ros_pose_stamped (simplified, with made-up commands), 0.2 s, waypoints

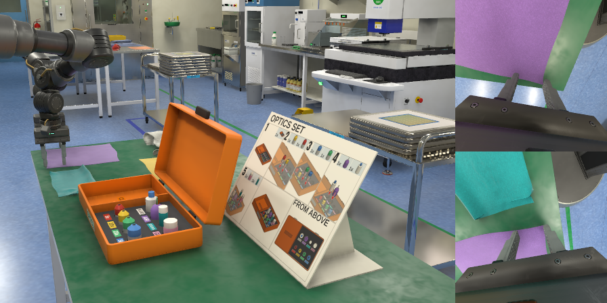R 376 -39 20, 0 0 -100, -90 44 0, 50. L 477 171 21, 0 0 -100, -90 43 0, 50. Base. Camera -403 -1617 543, 69 67 -28, 69 -72 0
right_pose: {position: {x: 0.3762, y: -0.0389, z: 0.0205}, orientation: {x: -0.530, y: 0.848, z: 0.002, w: 0.001}}
right_gripper: {position: 0.0500}
left_pose: {position: {x: 0.4765, y: 0.1712, z: 0.0211}, orientation: {x: -0.532, y: 0.847, z: 0.000, w: 0.001}}
left_gripper: {position: 0.0500}
base: {forward: 0.0000, left: 0.0000, turn_left: 0.000}

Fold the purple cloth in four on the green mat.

right_pose: {position: {x: 0.3778, y: -0.0389, z: 0.0163}, orientation: {x: -0.530, y: 0.848, z: 0.002, w: 0.001}}
left_pose: {position: {x: 0.4780, y: 0.1698, z: 0.0169}, orientation: {x: -0.532, y: 0.847, z: -0.001, w: 0.001}}
